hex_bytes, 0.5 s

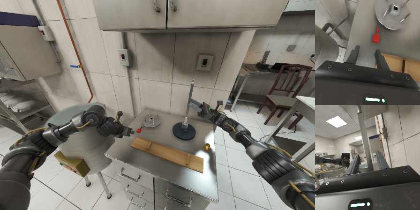R 200 328 543, -86 -46 23, 26 0 97, 46. L -183 517 496, 23 77 60, 93 0 -36, 46. Base. Camera 1430, 0 54 84, 100 0 0

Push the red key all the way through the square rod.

73368B4CC51D5937FC9569919309497E98008269518008007FD
